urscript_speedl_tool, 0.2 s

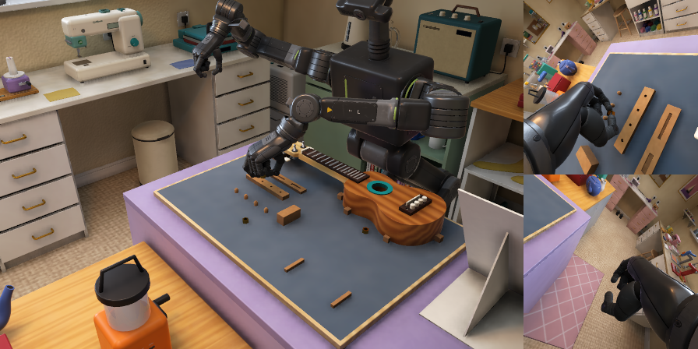R -176 508 1490, 0 100 0, -76 0 -65, 10, tips 18 29 107, 18 65 107, 6 44 74, -10 40 66, -22 39 59. L -3 623 1035, -2 100 -1, 99 2 14, 3, tips 18 -34 106, 18 -58 108, 7 -45 63, -10 -42 57, -22 -41 51. Base. Camera 686, 0 51 86, 100 1 0

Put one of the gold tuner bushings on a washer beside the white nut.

speedl(in_tool([0.000, 0.000, 0.000, 0.00, 0.00, 0.00]), a=5) # right
rq_move(227) # right
set_thumb([0.000, 0.000, 0.000]) # right
set_index([0.000, 0.000, 0.000]) # right
set_middle([0.000, 0.000, 0.000]) # right
set_ring([0.000, 0.000, 0.000]) # right
set_little([0.000, 0.000, 0.000]) # right
speedl(in_tool([0.168, 0.167, -0.059, 0.06, 0.00, -0.02]), a=5) # left
rq_move(255) # left
set_thumb([0.000, 0.000, 0.000]) # left
set_index([0.000, 0.000, 0.000]) # left
set_middle([0.000, 0.000, 0.000]) # left
set_ring([0.000, 0.000, 0.000]) # left
set_little([0.000, 0.000, 0.000]) # left
set_base([0.000, 0.000, 0.00])
